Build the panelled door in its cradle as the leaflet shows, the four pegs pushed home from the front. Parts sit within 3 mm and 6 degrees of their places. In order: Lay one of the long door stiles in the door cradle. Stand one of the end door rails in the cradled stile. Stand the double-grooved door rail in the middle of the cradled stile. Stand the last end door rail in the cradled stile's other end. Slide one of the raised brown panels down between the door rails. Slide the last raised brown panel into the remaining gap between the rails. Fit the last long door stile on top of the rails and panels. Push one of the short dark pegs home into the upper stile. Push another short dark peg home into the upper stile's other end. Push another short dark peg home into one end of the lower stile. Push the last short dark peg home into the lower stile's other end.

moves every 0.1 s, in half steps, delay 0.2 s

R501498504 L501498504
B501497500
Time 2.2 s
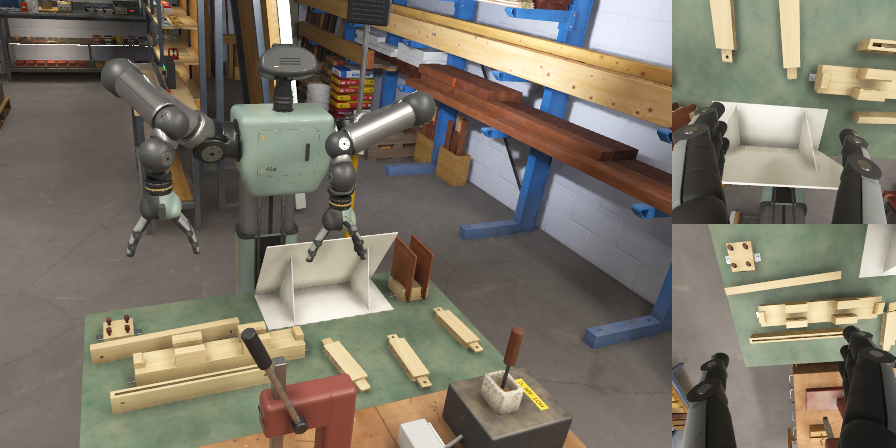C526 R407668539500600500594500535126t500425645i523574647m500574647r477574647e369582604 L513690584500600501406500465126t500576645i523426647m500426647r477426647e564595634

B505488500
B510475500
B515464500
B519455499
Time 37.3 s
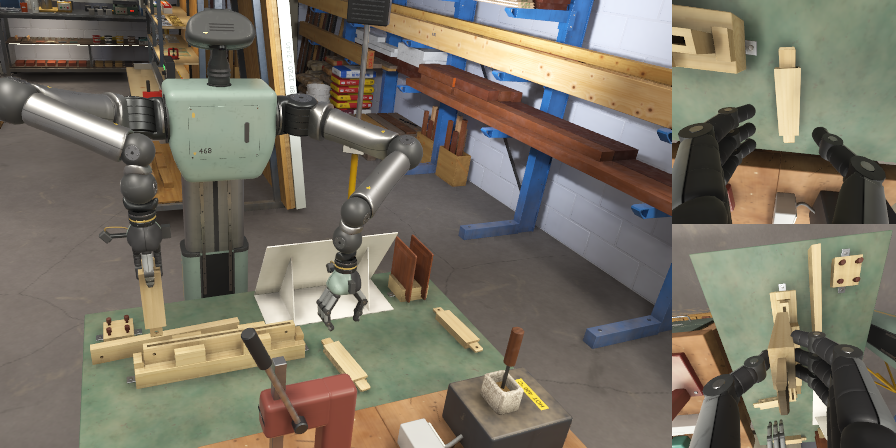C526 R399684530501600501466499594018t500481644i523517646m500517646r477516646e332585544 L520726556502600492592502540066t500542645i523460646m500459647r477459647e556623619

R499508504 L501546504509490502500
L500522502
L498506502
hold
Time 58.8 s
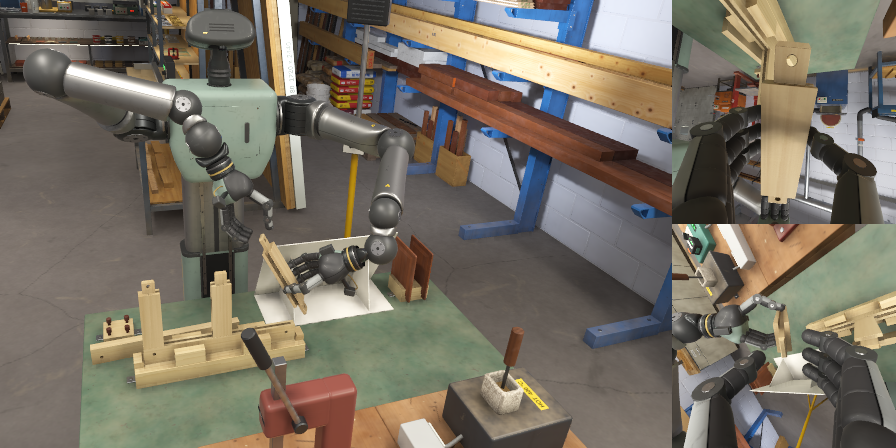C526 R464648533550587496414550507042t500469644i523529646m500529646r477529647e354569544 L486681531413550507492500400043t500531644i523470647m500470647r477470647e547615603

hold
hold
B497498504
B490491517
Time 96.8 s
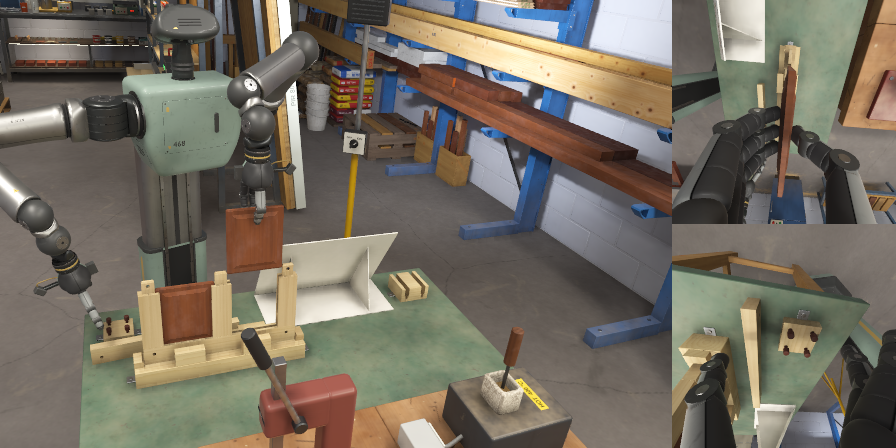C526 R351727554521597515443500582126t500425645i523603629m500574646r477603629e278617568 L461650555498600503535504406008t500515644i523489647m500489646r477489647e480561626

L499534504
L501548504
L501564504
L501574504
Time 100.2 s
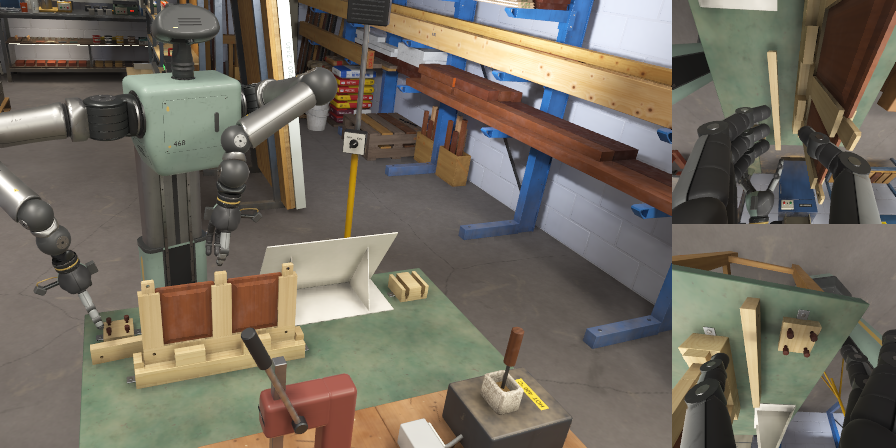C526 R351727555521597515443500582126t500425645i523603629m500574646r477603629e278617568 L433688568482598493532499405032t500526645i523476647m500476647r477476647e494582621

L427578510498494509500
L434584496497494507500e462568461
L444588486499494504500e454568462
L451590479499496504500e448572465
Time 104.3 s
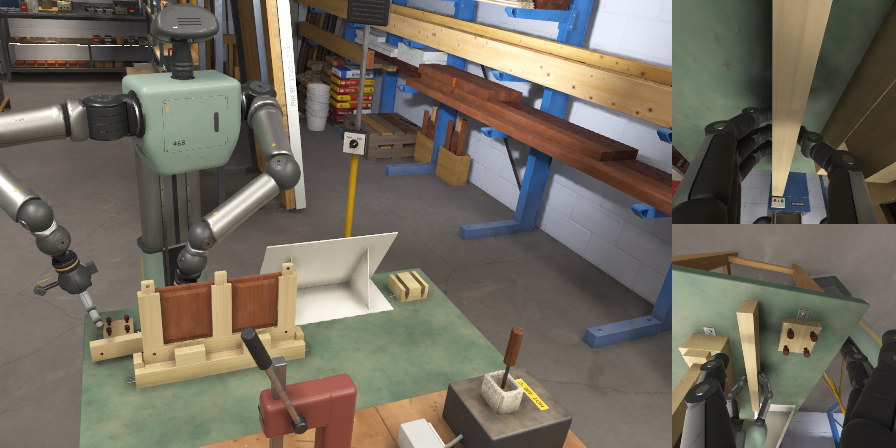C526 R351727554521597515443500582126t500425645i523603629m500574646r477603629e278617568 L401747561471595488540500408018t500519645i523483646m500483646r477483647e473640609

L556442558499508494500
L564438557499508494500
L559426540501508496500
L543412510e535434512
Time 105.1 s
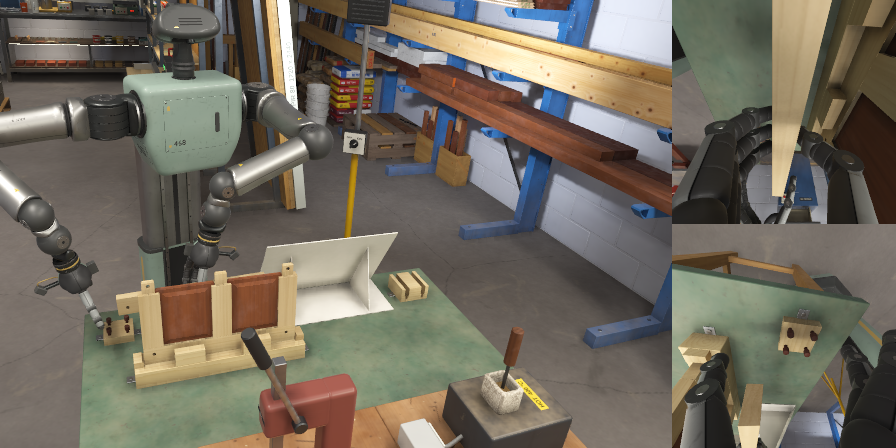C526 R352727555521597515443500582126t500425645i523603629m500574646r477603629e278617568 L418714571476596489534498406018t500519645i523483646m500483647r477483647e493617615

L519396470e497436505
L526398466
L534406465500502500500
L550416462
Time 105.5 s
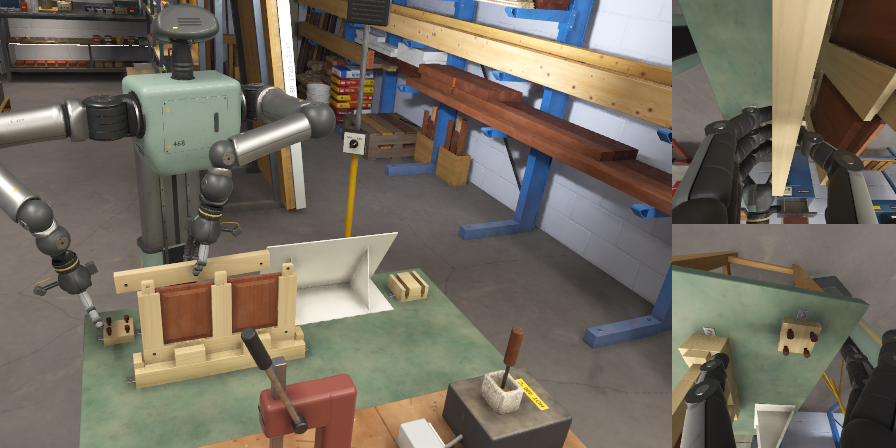C526 R351727554521597515443500582126t500425645i523603629m500574646r477603629e278617568 L421695564476596489533498406018t500519645i523483646m500483647r477483647e494602616

L563430459500500502500
L569454456501496506500
L567476456502494508500
L544504473501496506500
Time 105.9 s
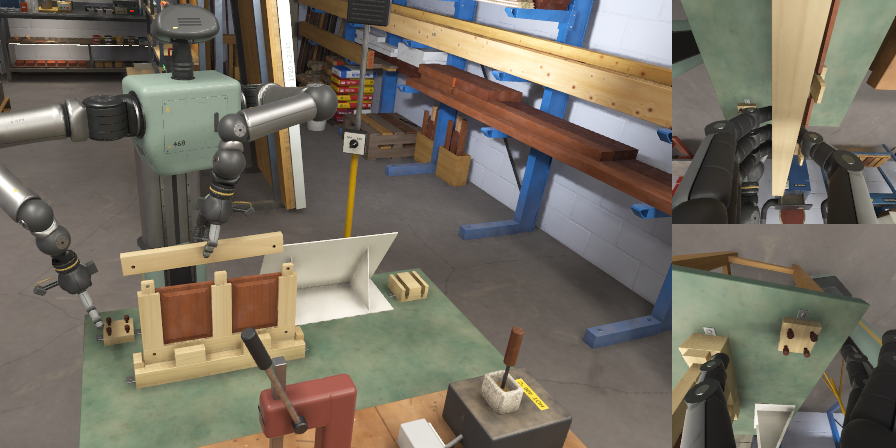C526 R351727554521597515443500582126t500425645i523603629m500574646r477603629e278617568 L432674554475596490532498405018t500519645i523483646m500483647r477483647e495592619

L518520490
L502518500
L498504502498500500500
hold
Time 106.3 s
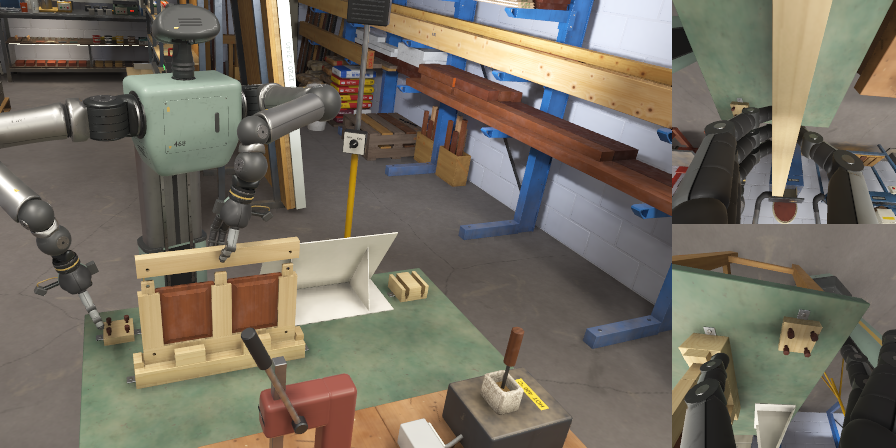C526 R352727554521597515443500582126t500425645i523603629m500574646r477603629e278617568 L442674547471595490535501406018t500519644i523483646m500483647r477483647e496593620

L501496506
hold
L499506504500500502500
L497514507
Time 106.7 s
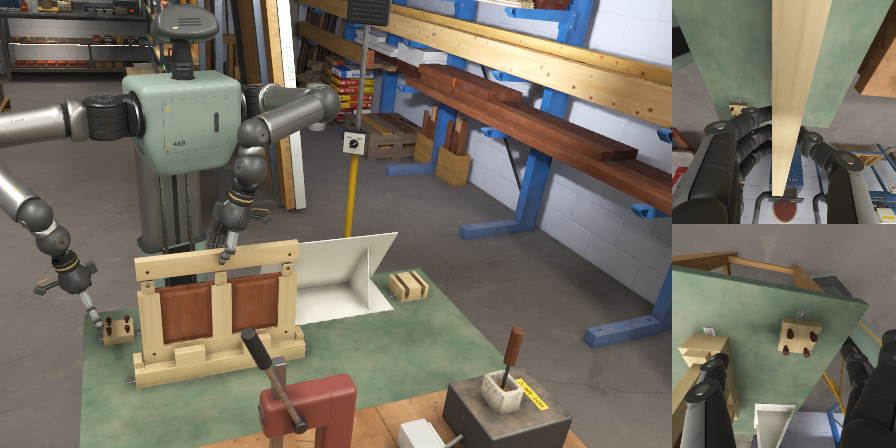C526 R351727555521597515443500582126t500425645i523603629m500574646r477603629e278617568 L441675547471595490535500406018t500519644i523483646m500483647r477483647e497594620

L497518507500502502500
L499516504
L501516504500500500500
L501518504
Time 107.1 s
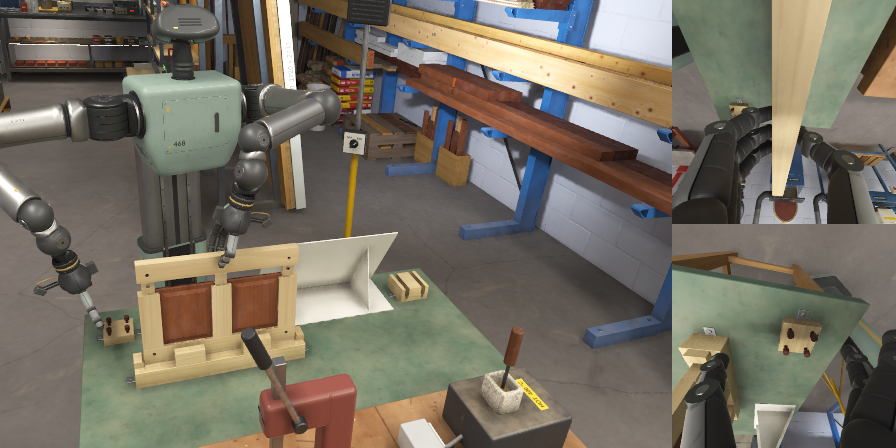C526 R351727554521597515443500582126t500425645i523603629m500574646r477603629e278617568 L441678547470595490535501406018t500519644i523483646m500483647r477483647e497596620

L501522504
L501524504
L501520504
L501514504
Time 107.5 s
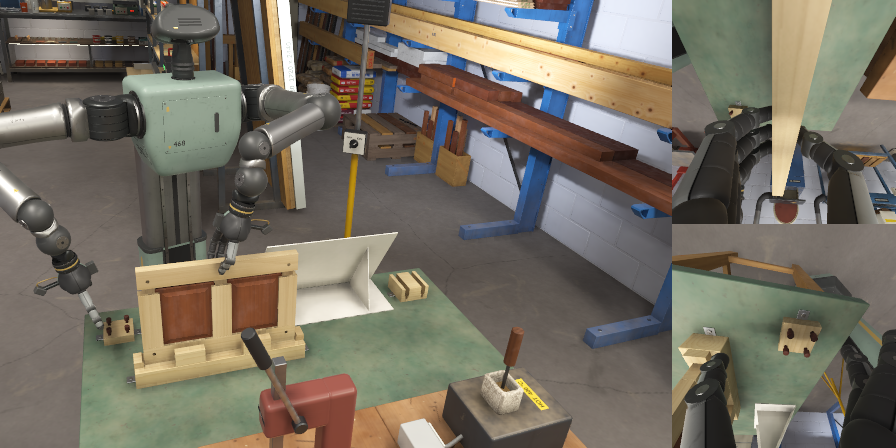C526 R351727554521597515443500582126t500425645i523603629m500574646r477603629e278617568 L441683547470595490534501406018t500519644i523483646m500483647r477483647e497599619

L501506504
hold
hold
hold
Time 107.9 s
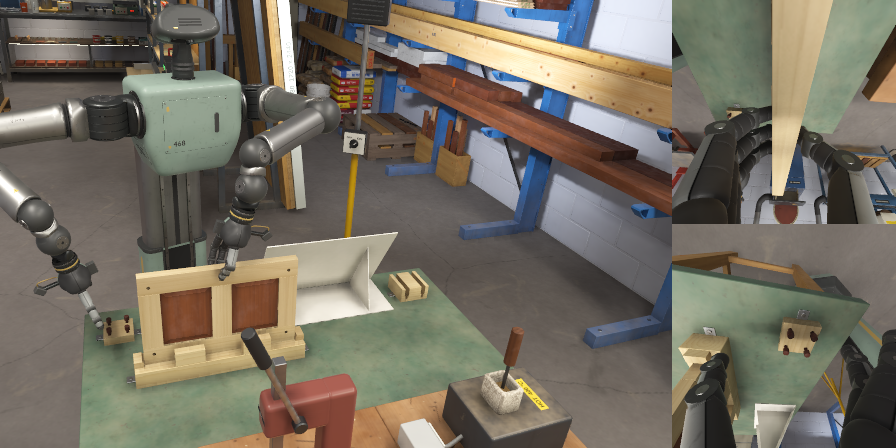C526 R351727554521597515443500582126t500425645i523603629m500574646r477603629e278617568 L441686547470595490534501406018t500519644i523483646m500483646r477483647e497601619

Lt500482493i500510497m500510497r500510497
L501498504t500494498i500503499m500504499r500503499
Lt500501500i500499500m500499500r500499500
L503496506
L505482507i500499500m500499500r500499500
L512466508i500501500r500501500
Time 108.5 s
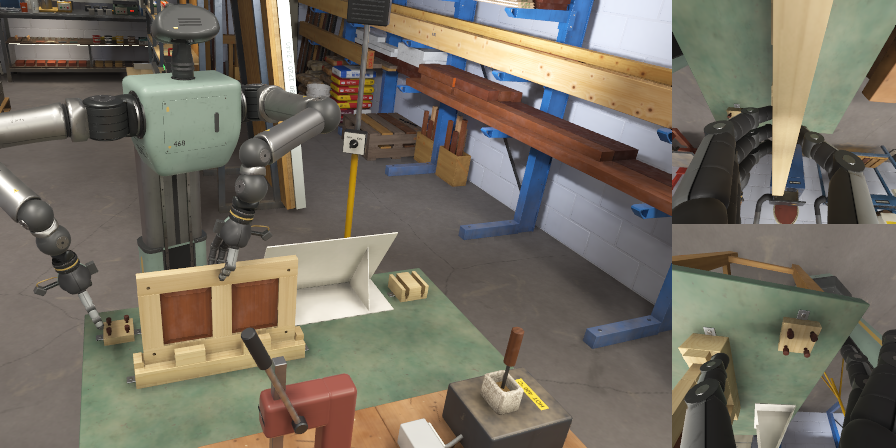C526 R351727554521597515443500582126t500425645i523603629m500574646r477603629e278617568 L441686547470595490534501406021t500521645i523482647m500482647r477482647e497601619

L525452515t500501500i500499500m500499500r500499500e514468518
L540446529i500498500m500499500r500498500e524462530
L560458545m500498500
L575476559
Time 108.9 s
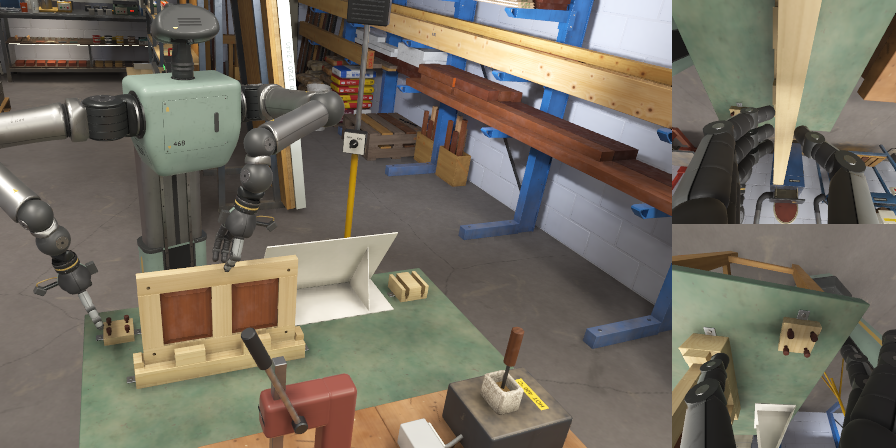C526 R351727554521597515443500582126t500425645i523603629m500574646r477603629e278617568 L445678549470595490535501406023t500521645i523481647m500481647r477481647e499597621

L582486564t500501500
L582490564
L580492564
L578496564
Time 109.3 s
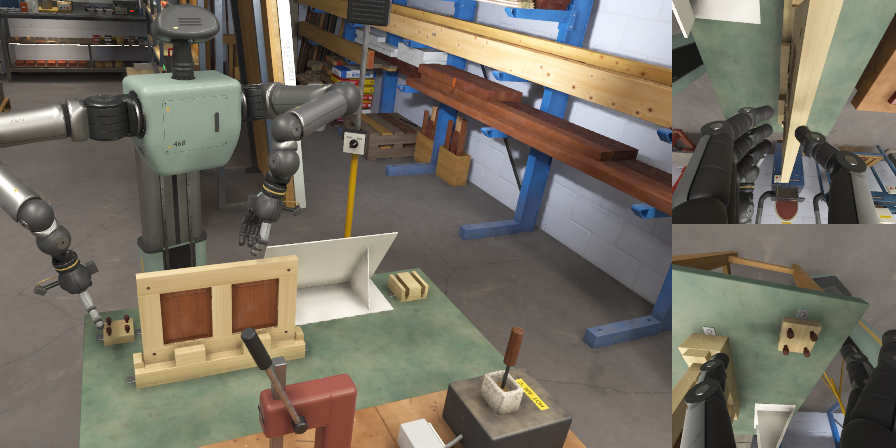C526 R352727555521597515443500582126t500425645i523603629m500574646r477603629e278617568 L461673561470595490535501406025t500522645i523479647m500479647r477479647e511593634

L580498564
L580500566e532496571
L580504566e528496570
L580506564
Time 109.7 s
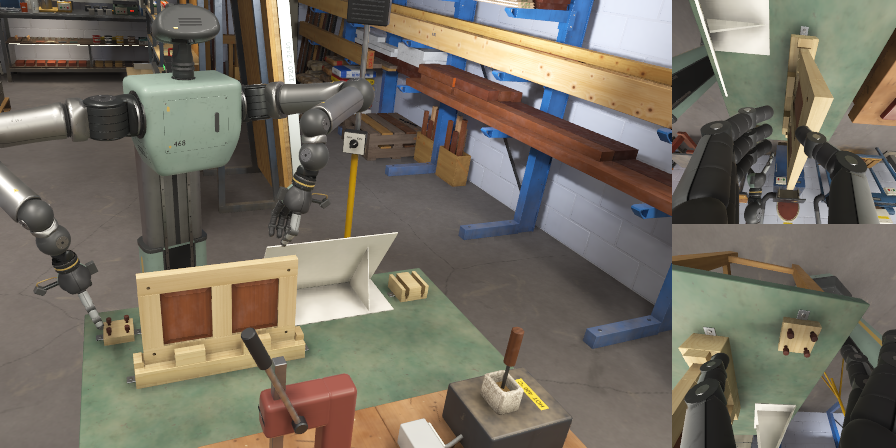C526 R351727554521597515443500582126t500425645i523603629m500574646r477603629e278617568 L478673575470595490535501406026t500522645i523479647m500479647r477479647e521593650

L582506564
L580508564
L572506557
L563506551
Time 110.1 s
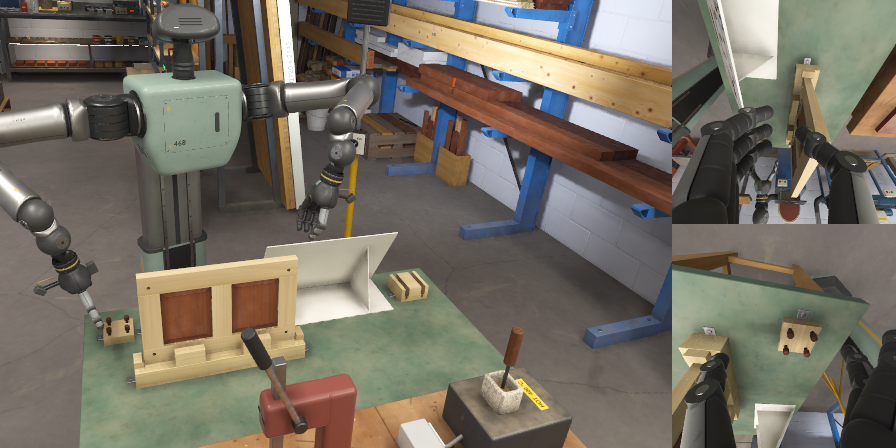C526 R351727555521597515443500582126t500425645i523603629m500574646r477603629e278617568 L494674587470595490535501406026t500522645i523479647m500479647r477479647e527593667

L546504538e504498530
L530502527e499488516
L515500513
hold
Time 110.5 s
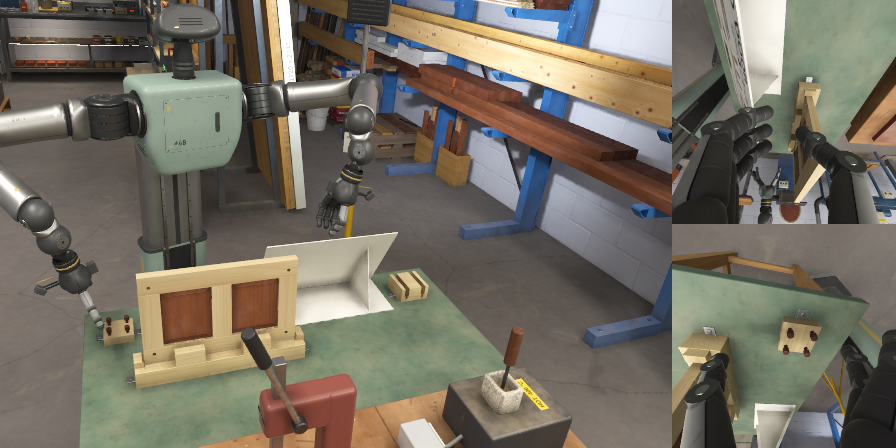C526 R352727555521597515443500582126t500425645i523603629m500574646r477603629e278617568 L508676598469595490534501406026t500522645i523479647m500479647r477479647e529594678

hold
hold
hold
hold
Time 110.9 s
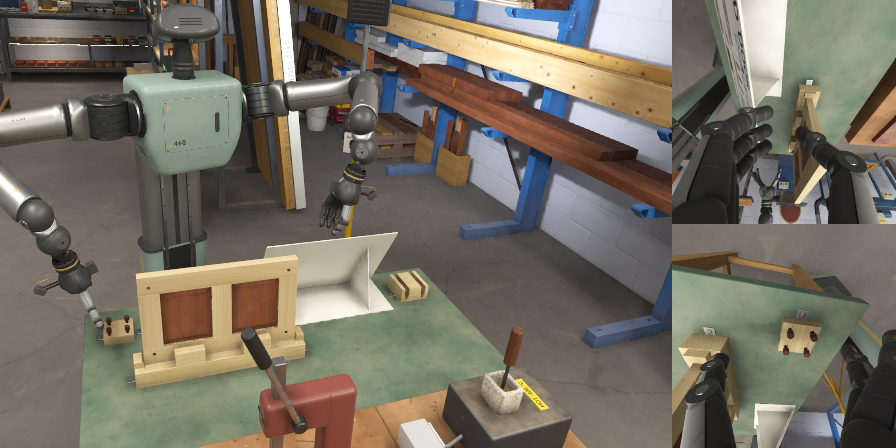C526 R351727555521597515443500582126t500425645i523603629m500574646r477603629e278617568 L509676598470595490535501406026t500522645i523479647m500479647r477479647e529593679

R506510511t500504500m500496500 L484498493t500503500i500497500m500497500r500497500
R512524520t500507500m500493500 L468496480t500507500i500494500m500494500r500494500
R516536528t500510500m500490500 L448496465t500508500i500492500m500493500r500493500
R520540531t500510500m500490500 L432496454
R518536529t500509500m500490500 L419496448
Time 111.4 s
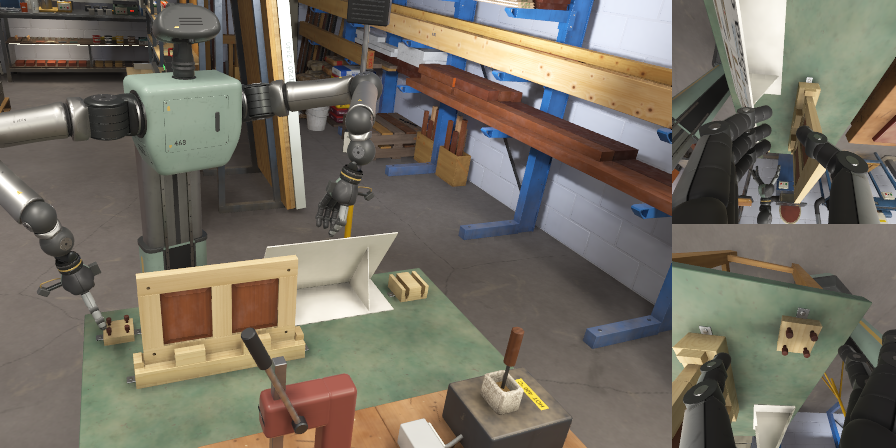C526 R353730557521597515443500582123t500429645i523603629m500569647r477603629e280617566 L506676596470595490534501406031t500525645i523477647m500476647r477477647e529593677

R512524522t500507500m500489500 L414494445e481490432
R504512511t500506500m500489500 L412492446
Rt500506500m500489500 L410492444498500498500
R499498504t500507499m500489500 L414492445
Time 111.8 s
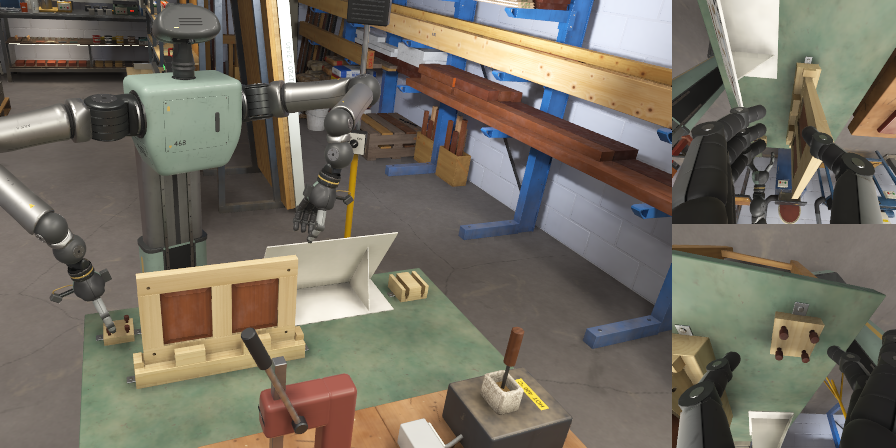C526 R357737562521597515443500582099t500439646i523603629m500557647r477603629e285618559 L490675585470595491535502406041t500531645i523471647m500472647r477472647e526592664

Rt500508499m500488500 L416492443
Rt500508499m500488500 L414494443
Rt500508500m500488500 L414496443
Rt500509500m500488500 L414498443e445494425
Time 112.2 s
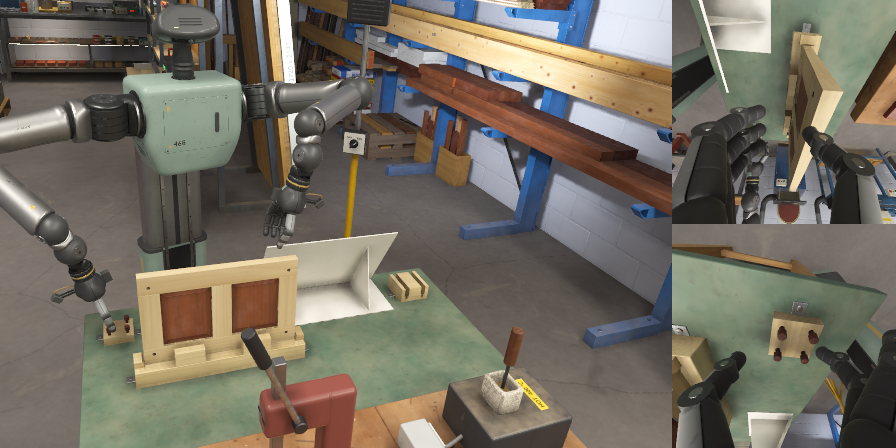C526 R357738562521597515443500582078t500447645i523603629m500543647r477603629e285619559 L471673572471595490534501406042t500531645i523471647m500471647r477472647e519591647

Rt500509500m500488500 L416498445e439496426
Rt500509500m500490500 L414498445e435504427
Rt500509500m500495500 L414498445498498500500e429506430
Rt500511500m500496500 L416498443e424502435
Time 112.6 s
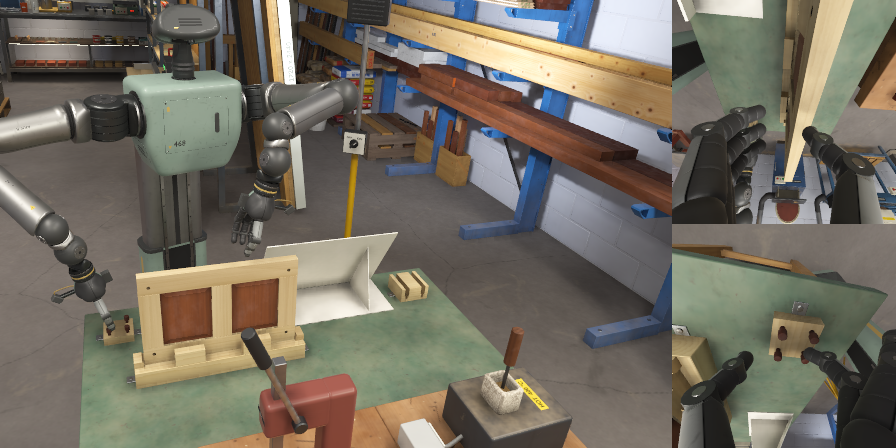C526 R357738562521597515443500582055t500456645i523603629m500529647r477603629e285619559 L452673558471595490534501406042t500531645i523471647m500471647r477472647e507591630

Rt500512500m500498500 L420500446
Rt500512500 L439516461
Rt500503499i500499501m500495498r500499501 L463536479
Rt500509497i500496504m500484494r500496503 L487546494
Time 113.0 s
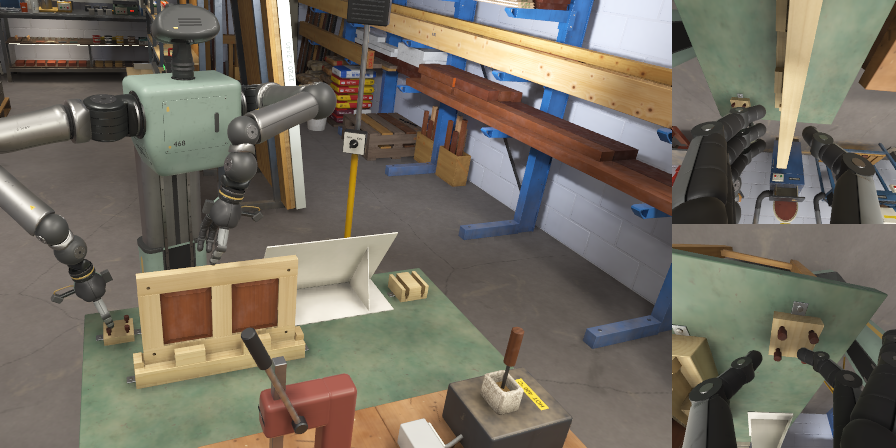C526 R357738562521597515443500582038t500467645i523603629m500522647r477603629e285619559 L433673545471595490535501406042t500531645i523471647m500471647r477472647e491591617

Rt500502500i500500501m500501500r500500501 L498546502t500498500i500503500m500503500r500503500
Rt500502500m500501501 L501536504t500494500i500506500m500506500r500506500
R500498502t500501501m500509503 L501524504t500491500i500509500m500509500r500509500
Ri500502498 L499512504t500489500i500511500m500511500r500511500
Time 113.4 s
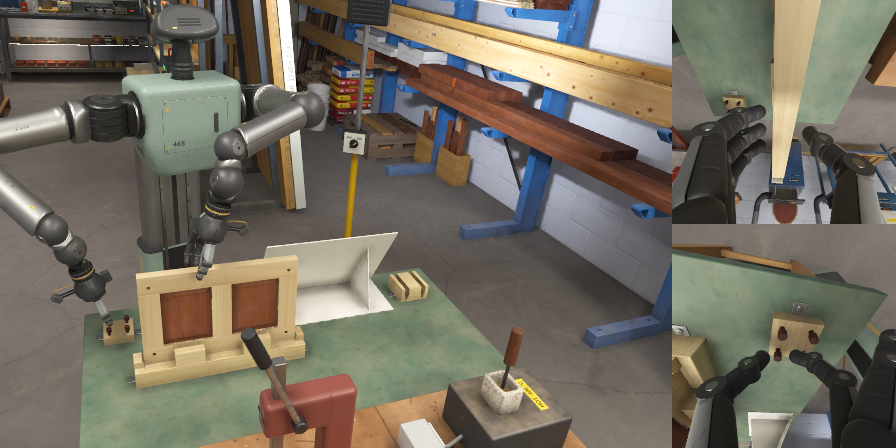C526 R357738562521597515443500582021t500475644i523601631m500513644r477601631e285619559 L428683542471595490535501406041t500531645i523471647m500472647r477472647e487597612

Ri500502498 Lt500488500i500511500m500506500r500506500
Lt500495500i500506500m500506500r500507500
Lt500496499i500503499m500504499r500504499
Lt500488495i500507497m500509497r500509497
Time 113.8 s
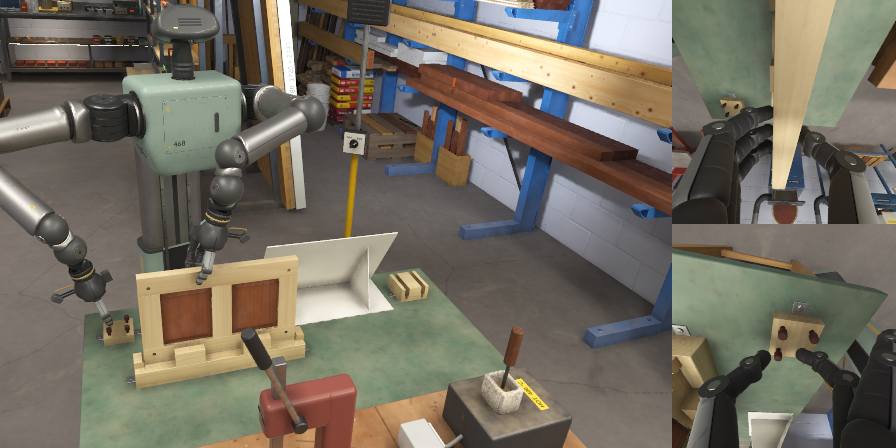C526 R357738562521597515443500582028t500476645i523601631m500522646r477602629e285619559 L428686542471595489535500406021t500521645i523482647m500482647r477482647e487599612

Lt500479490i500511495m500512495r500512495
Lt500477489i500512495m500512495r500512495
Lt500476489i500513495m500514495r500514495
Lt500476489
Li500514495
R503498506
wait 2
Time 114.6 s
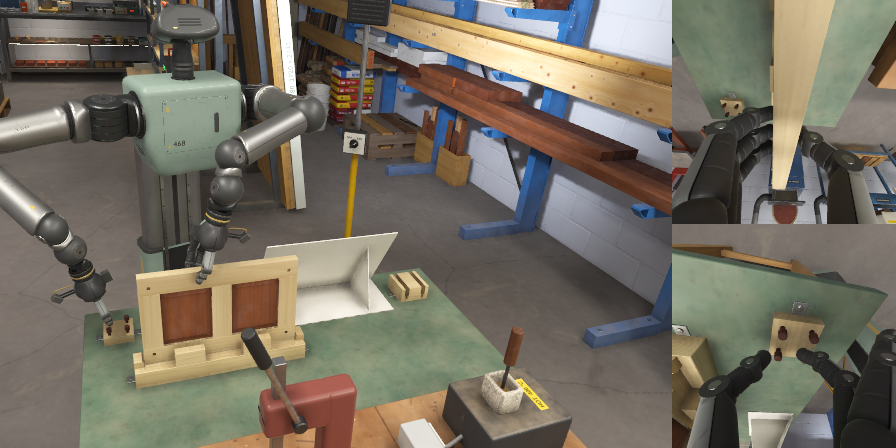C526 R357738562521597515443500582028t500476645i523601631m500522647r477602629e285619559 L428686542471595489535500406018t500519645i523483647m500483647r477483647e487599612

R501498504
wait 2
R498512500500498502500
R496526499500496502500
R498534500
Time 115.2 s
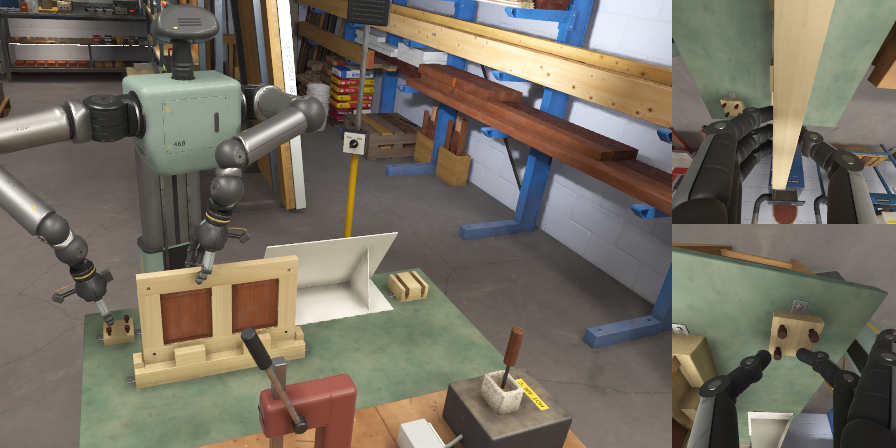C526 R357738563521597515443500582028t500476645i523601631m500522647r477602629e285619559 L428686542471595489535500406018t500519645i523483647m500483647r477483647e487599612

R498536500498500500500t500501500i500502498m500498500e518516486
R500528502t500504500m500495500e512516489
R499518504e509510492
R500506502t500504500m500495500e506506497
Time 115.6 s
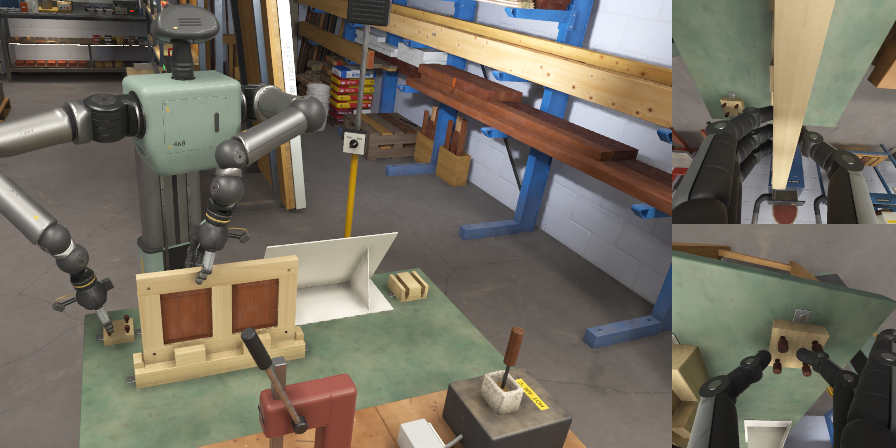C526 R357745562520597515442499581028t500476645i523601631m500522647r477602629e289621555 L428686542471595489535500406018t500519645i523483647m500483647r477483647e487599612

Rt500504500m500495500
Rt500504500m500495500
R500498502t500504500m500495500
Rt500504500m500495500
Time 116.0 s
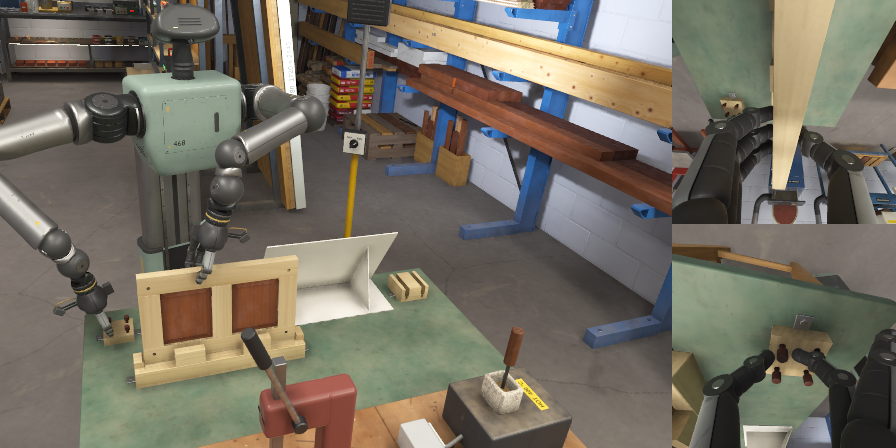C526 R356748562520597515442499581018t500480645i523600631m500516647r477602629e290623554 L428686542471595489535500406018t500519645i523483647m500483647r477483647e487599612

Rt500504500m500495500
Rt500503499i500502498m500493497
Rt500512495i500499500m500480490r500495504
Rt500520490i500496503m500469481r500494505
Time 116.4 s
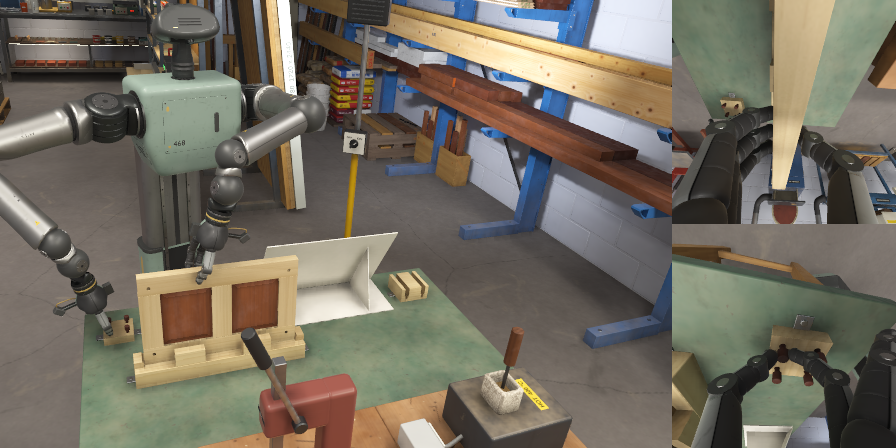C526 R356748562520597515442499581010t500484645i523600631m500512647r477602629e290623554 L428686542471595489535500406018t500519645i523483647m500483647r477483647e487599612

Rt500522488i500495504m500468479r500494505
R500496502t500523489i500495503m500467480r500494505
R500482502t500522489i500497502r500494505
R503462504i500498501r500493505
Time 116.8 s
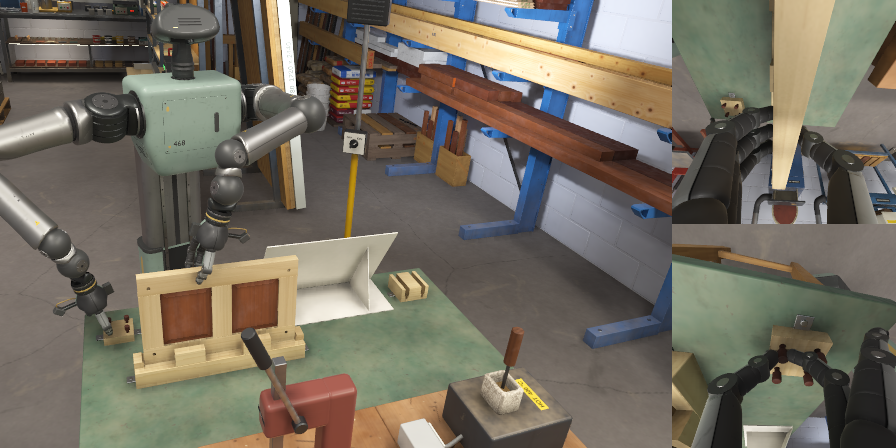C526 R356748562520597515442499581007t500485644i523593638m500510646r477596634e290623554 L428686542471595489535500406018t500519645i523483647m500483647r477483647e487599612

R505442503497502496500r500493504
R506430501495504493500
R512442500489508486500i500503498r500495503
R520458498482514479500r500493504
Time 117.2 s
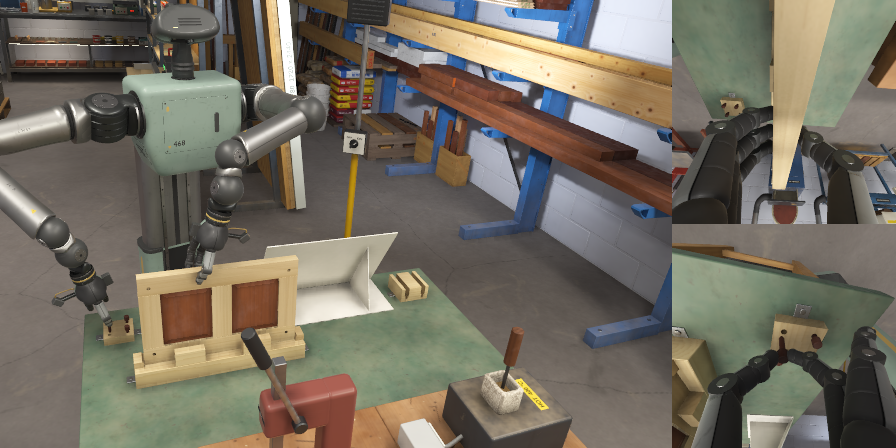C526 R357738562522597514443501582007t500486644i523585642m500510646r477588640e286620558 L428686542471595489535500406018t500519645i523483647m500483647r477483647e487599612

R522468498479516476500
R522468496479516474500e466484554 Le495502497
R522468496481516473500e469486549
R524468495479516474500e482486534
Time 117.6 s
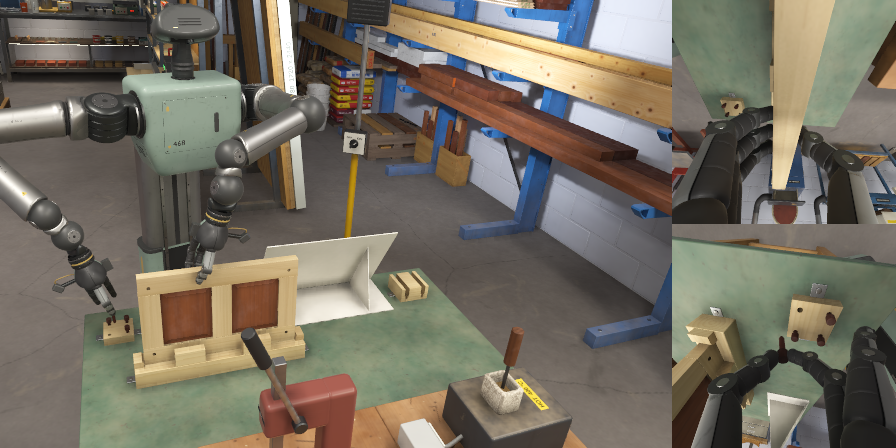C526 R361729561537593498453520586007t500486644i523585642m500510646r477581644e277614569 L428686542471595489535500406018t500519645i523483647m500483647r477483647e487599612

R524470497479516474500e493486516
R524470495479516474500e497490505
R523468493479518474500e504498491
R524468495479518474500e515508473
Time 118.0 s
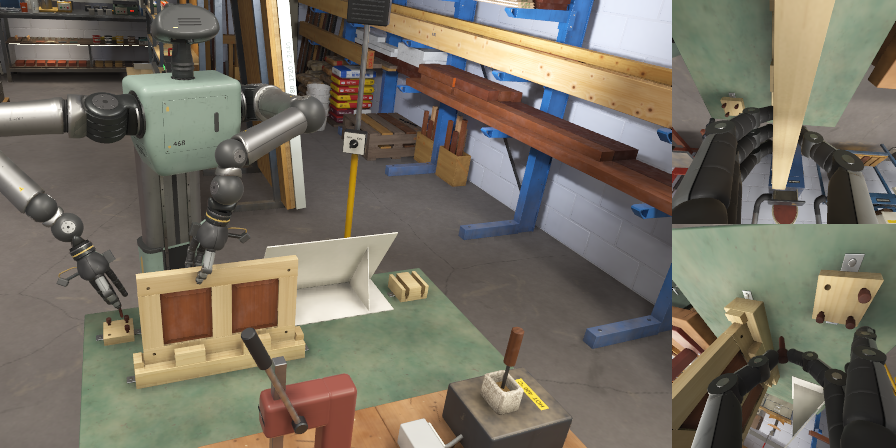C526 R367723559553582479469541586007t500486644i523585642m500510646r477581644e273611577 L428686542471595489535500406018t500519645i523483647m500483647r477483647e487599612

R524468495479516474500e523522459
R523468493479516474500e531538449
R525468493479518474500
R523470493479518474500
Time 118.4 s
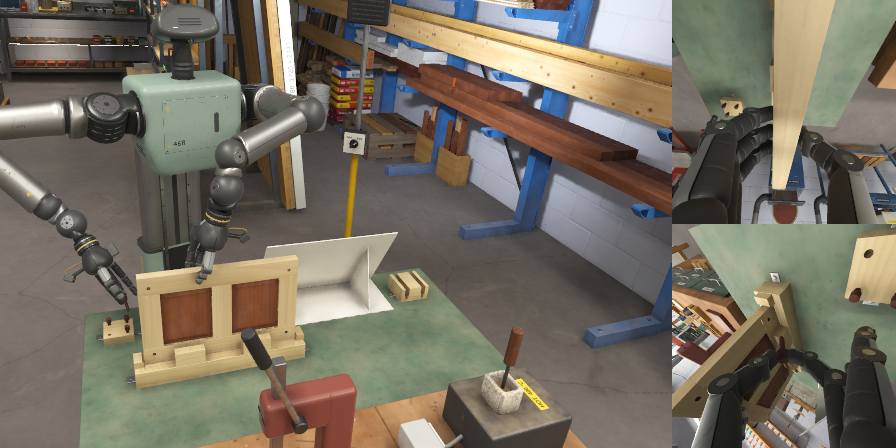C526 R372716557564566461489558581007t500486644i523585642m500510646r477581644e275612572 L428686542471595489535500406018t500519645i523483647m500483647r477483647e487599612

R523468493477518474500e551584449
R523470493479516476500e548586466
R520476496484514479500e539574480
R516480497487512484500e527560495
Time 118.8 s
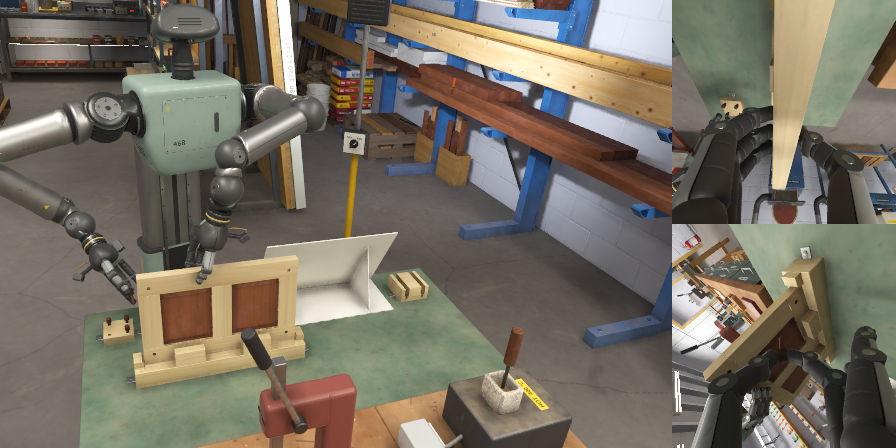C526 R377709555568547444510570571007t500486644i523585642m500510646r477581644e285626561 L428686542471595489535500406018t500519645i523483647m500483647r477483647e487599612

R514484499489510486500e509548513
R515484501489508486500e491540528
R515482501487508486500e485540540
R514482499487510486500e484542544
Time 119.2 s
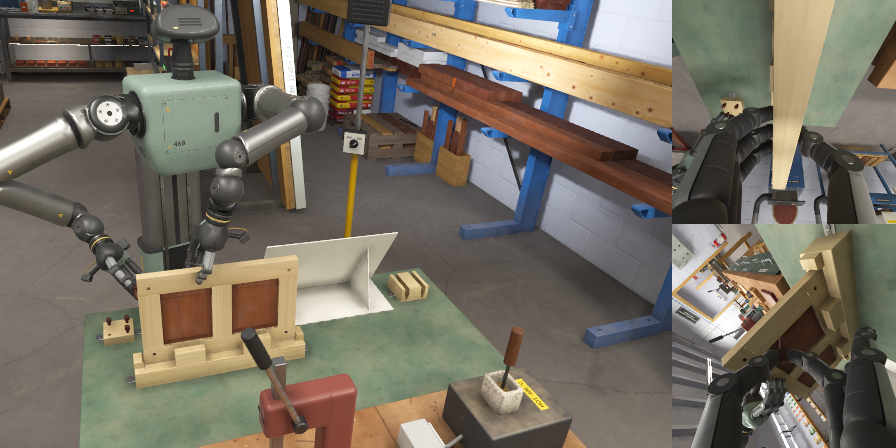C526 R381705554569533435525574563007t500486644i523585642m500510646r477581644e290640560 L428686542471595489535500406018t500519645i523483647m500483647r477483647e487599612

R514482497487510486500e486542545
R518478497484512483500e490550553
R522474496481514477500e498562562
R526470495481516475500e505570566
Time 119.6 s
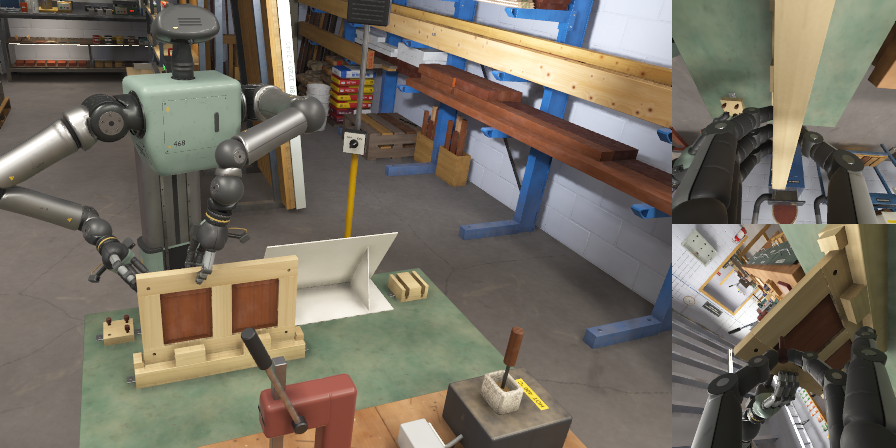C526 R384701552566519427537576553007t500486644i523586642m500510646r477581644e287649569 L428686542471595489535500406018t500519645i523483647m500483647r477483647e487599612

R526470495479516476500e514570564
R526470495479516476500e522566561
R523474493482514479500e524558552
R520482488487510484500e520542541
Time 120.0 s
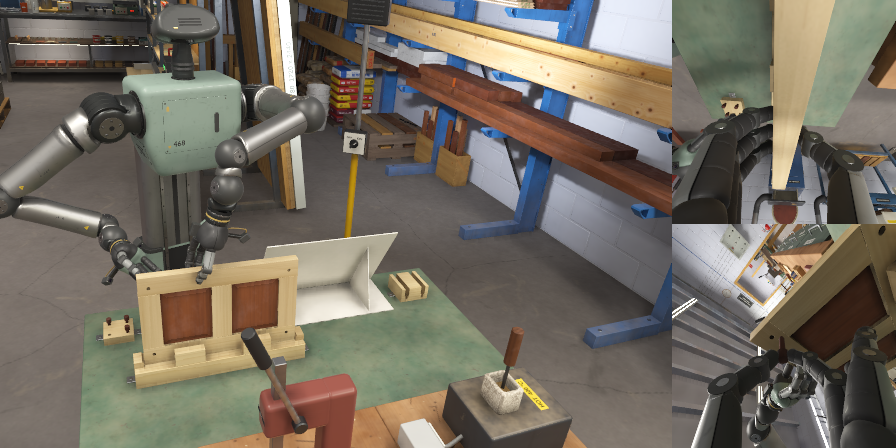C526 R389695550558496419556574537007t500486644i523586642m500510646r477581644e288663583 L428686542471595489535500406018t500519645i523483647m500483647r477483647e487599612

R516488479494504491500e511522524
R511494482497502496500e504508511
R505498493
hold
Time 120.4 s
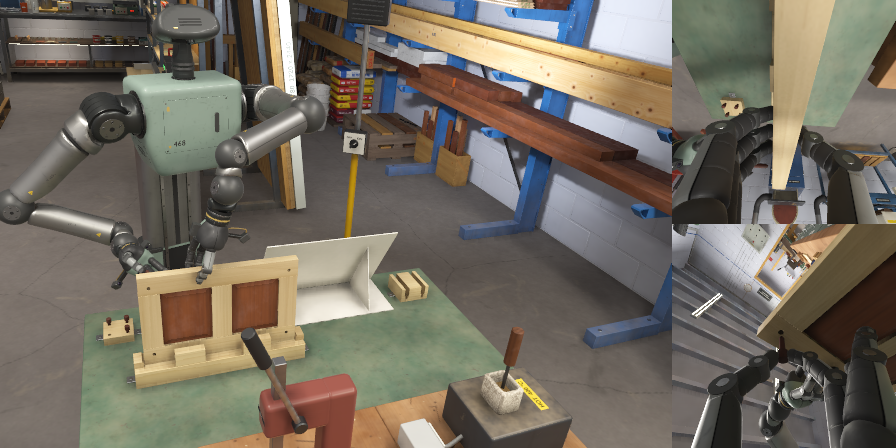C526 R393691546552484416566571527007t500486644i523586642m500510646r477581644e291672592 L428686542471595489535500406018t500519645i523483647m500483647r477483647e487600612

hold
hold
R501496504502498500500
R498496502504496501500e487488498
R500498498505496503500e488488500
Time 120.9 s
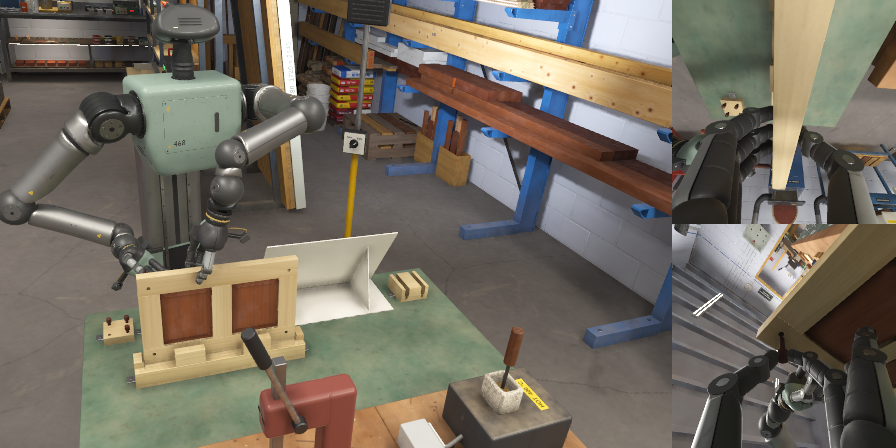C526 R393691546552484416566571526007t500486644i523586642m500510646r477581644e292673593 L428686542471595489535500406018t500519645i523483647m500483647r477483647e487599612

R501498494
R504496491e498498502
R505498493e499502506
R505500495e501502506
